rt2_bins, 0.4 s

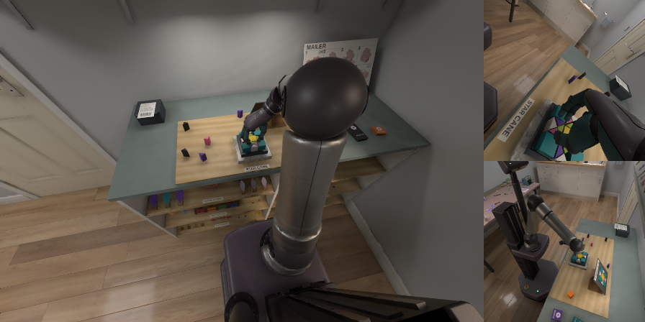R 452 -2 920, -1 -1 -100, 0 100 -1, 24, tips 15 27 124, 24 66 125, 6 66 125, -10 41 64, -22 40 58. Base. Head -12 54. Camera 13 138 1418, 57 -12 -81, -20 -98 0

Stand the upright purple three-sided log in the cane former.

0 132 194 130 129 127 227 190 128 128 128 128 128 128 128 128 128 128 128 129 129 128 129 128 128 128 128 128
